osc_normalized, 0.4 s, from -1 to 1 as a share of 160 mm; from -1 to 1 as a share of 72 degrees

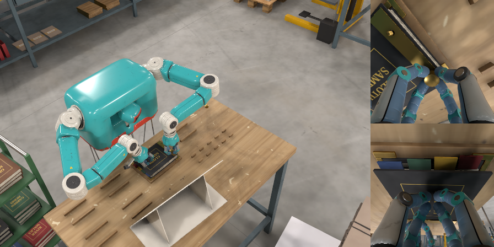R 310 -59 57, 2 41 -91, -72 64 27, 9, tips 0 -11 123, 12 0 123, 0 11 123, -12 0 123. L 351 68 57, -1 1 -100, -12 99 1, 16, tips 0 14 123, 15 0 122, 0 -15 123, -15 0 123. Base. Camera 1316 -731 1494, -52 48 -71, 71 70 -4

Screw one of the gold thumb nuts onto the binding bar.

[0.000, 0.000, 0.000, 0.000, 0.000, 0.000, 0.71, 0.000, 0.000, 0.000, 0.000, 0.000, 0.000, 0.000, 0.000, 0.000, 0.000, 0.000, 0.000, 0.002, 0.001, -0.003, 0.000, 0.000, 0.000, 0.60, 0.000, 0.056, 0.015, 0.067, 0.006, 0.015, 0.006, -0.074, 0.016, -0.069, 0.006, 0.017, 0.000, 0.000, 0.000]
